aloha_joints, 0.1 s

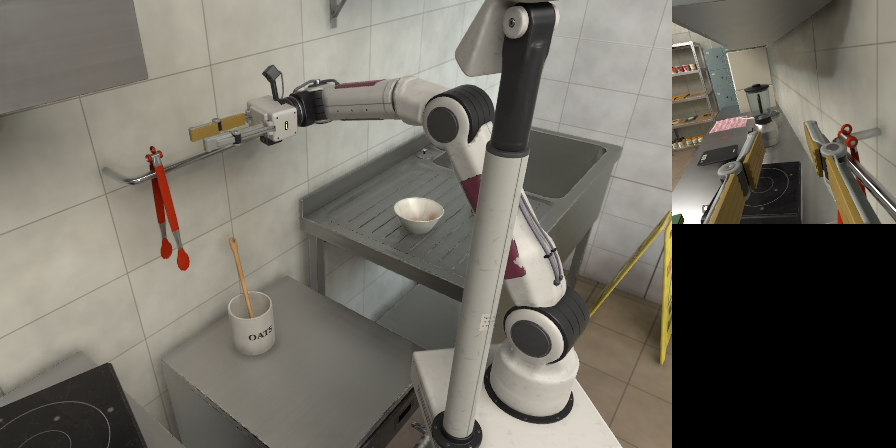R joints -40 29 75 -90 -84 73, 298 588 608, -56 83 -2, 83 56 6, 44. Camera -619 451 958, 85 -10 -52, -12 -99 -1
[-0.691, 0.511, 1.310, -1.568, -1.467, 1.265, 0.30]

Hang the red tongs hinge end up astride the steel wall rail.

[-0.687, 0.494, 1.333, -1.575, -1.477, 1.260, 0.30]
